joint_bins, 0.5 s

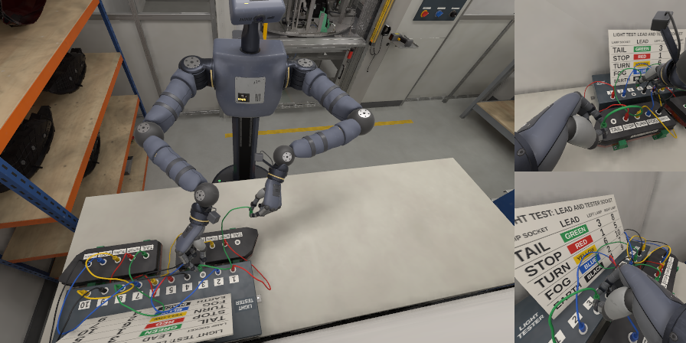R joints 78 28 -84 73 31 -72 130, 761 -191 166, 53 28 -80, 46 -89 0, 0, tips 14 36 124, 16 57 126, 7 45 63, -10 43 56, -22 41 51. L joints 89 31 -99 104 42 -50 116, 596 -16 186, 10 -59 -80, -98 -18 0, 1, tips 14 -36 124, 16 -58 126, 7 -45 63, -10 -43 56, -22 -42 51. Torso joints 744. Base. Camera 966 -74 908, -60 10 -79, 8 99 6

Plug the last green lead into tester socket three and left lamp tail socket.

119 124 127 120 120 136 132 0 127 120 131 127 135 131 128 128 129 128 128 128 127 129 127 127 126 128 119 132 134 121 0 127 135 131 126 120 132 128 128 128 128 128 128 128 128 128 128 128 128 128
